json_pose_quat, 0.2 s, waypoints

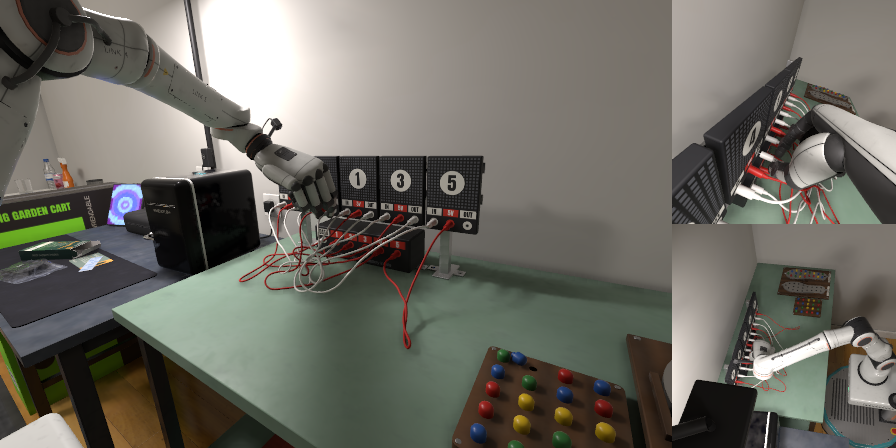R 713 92 909, 36 -7 -93, 0 -100 8, 1, tips 29 50 177, 30 83 178, 9 62 105, -14 57 94, -30 56 85. Base. Camera 131 -386 1097, 77 58 -28, 59 -81 -6
{"arm": {"position": [0.713, 0.092, 0.909], "rotation": [0.039, 0.983, 0.008, 0.180], "gripper": 0.001, "thumb": [0.029, 0.050, 0.177], "index": [0.030, 0.083, 0.178], "middle": [0.009, 0.062, 0.105], "ring": [-0.014, 0.057, 0.094], "little": [-0.030, 0.056, 0.085]}, "base": [0.000, 0.000, 0.000]}

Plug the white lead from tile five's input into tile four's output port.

{"arm": {"position": [0.714, 0.092, 0.908], "rotation": [0.029, 0.983, 0.006, 0.179], "thumb": [0.029, 0.051, 0.177], "index": [0.029, 0.083, 0.179], "middle": [0.009, 0.061, 0.105], "ring": [-0.014, 0.056, 0.094]}}
